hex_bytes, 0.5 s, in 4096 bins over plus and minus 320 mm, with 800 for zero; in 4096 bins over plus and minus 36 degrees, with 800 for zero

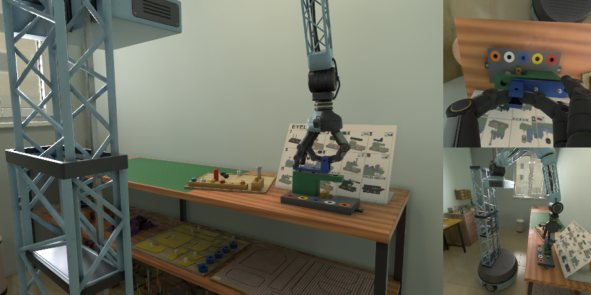R 355 184 1048, 5 100 -3, -81 6 58, 11, tips 0 -22 158, 30 94 176, 0 12 159, -30 94 176. Base. Camera 332, 0 12 99, 100 1 0

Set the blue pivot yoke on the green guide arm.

80080282A800800800FFE800800800800800800800800800800800800800800800
